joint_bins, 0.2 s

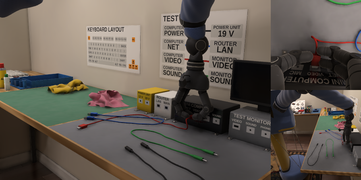R joints -43 116 23 106 -62 13 53, 643 -602 42, -1 3 -100, 34 94 2, 9, tips 0 -18 158, 15 11 159, -15 18 160. Torso joints 654. Base. Camera -323 -850 345, 88 43 -20, 44 -90 1

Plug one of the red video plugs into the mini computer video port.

126 129 128 125 129 129 127 0 128 128 128 128 128 128 128 128 128 128 128 128 128
